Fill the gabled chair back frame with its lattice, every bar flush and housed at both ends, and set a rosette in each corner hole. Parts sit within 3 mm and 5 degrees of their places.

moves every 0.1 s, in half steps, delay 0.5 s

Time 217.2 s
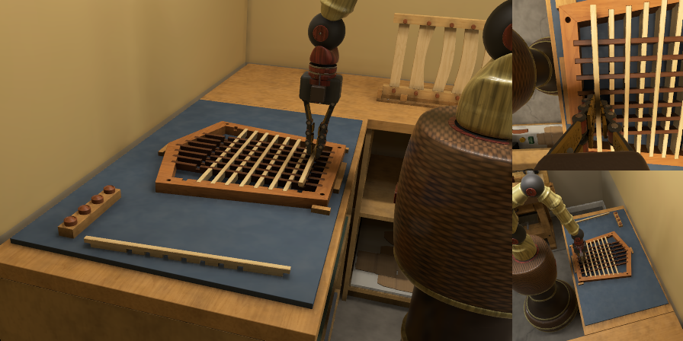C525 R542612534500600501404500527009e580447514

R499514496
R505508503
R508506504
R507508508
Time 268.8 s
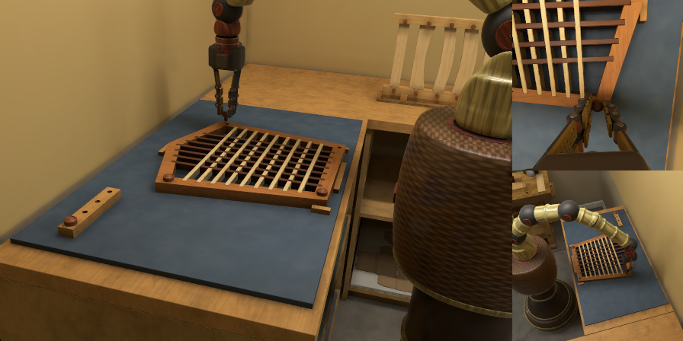C525 R484611595501600500403501526021e552478545

R501506497
R501506497
R501506497
R501506497
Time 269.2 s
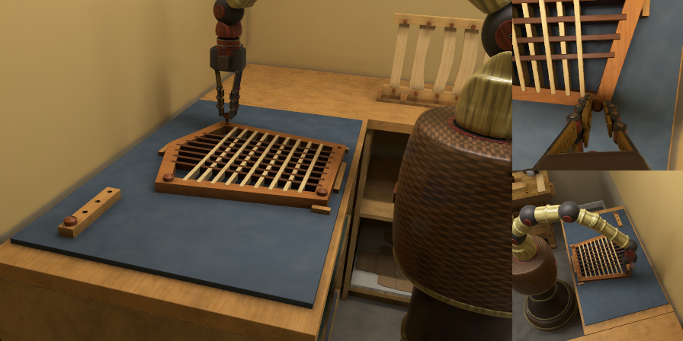C525 R484612597501600500403501526021e552479546

R501510497
R501514497
R501514497
R501506497
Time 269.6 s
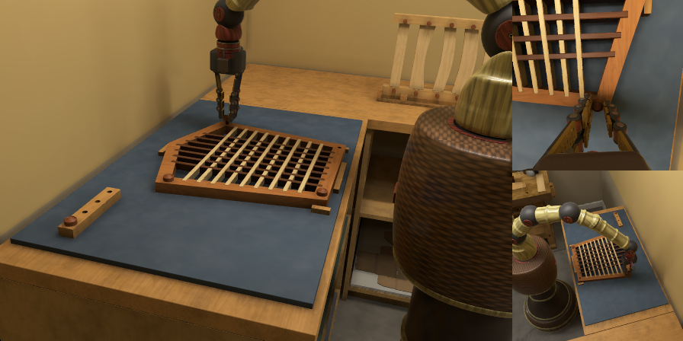C525 R484613597501600500404501526021e552480546

R501502497
R501502497
hold
hold
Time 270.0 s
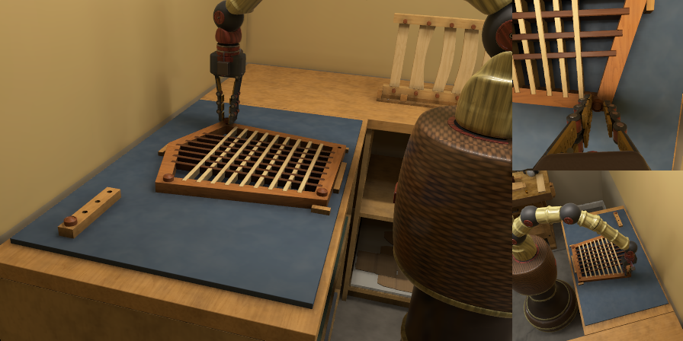C525 R484616597501600500404501526021e551482546

R501500497500500500512
hold
hold
hold
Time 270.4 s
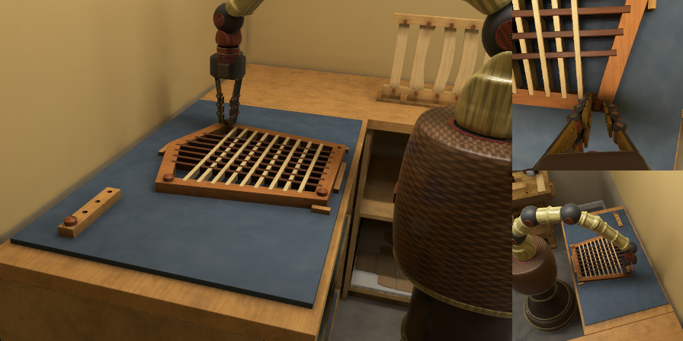C525 R484617597501600500404501526021e551483547

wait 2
R503492497
R501482497
R500468494
R494458481
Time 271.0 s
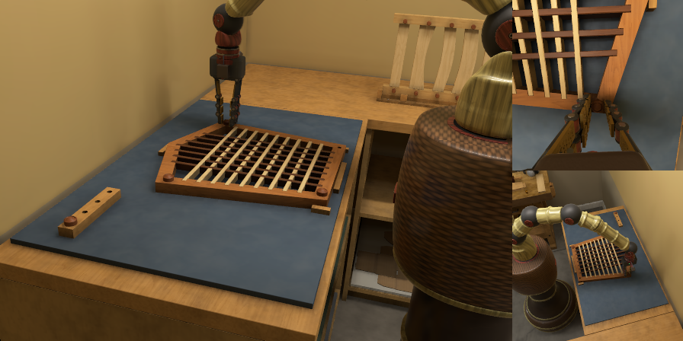C525 R484617597501600500403501526032e551483547

R485458461
R471470427
R458486400
R450496382
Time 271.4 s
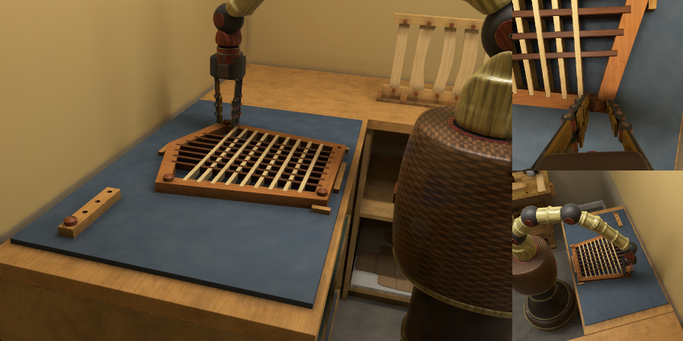C525 R484616597501600500404501526033e551481546

R446498377
R446496375
R447496374
R447494374
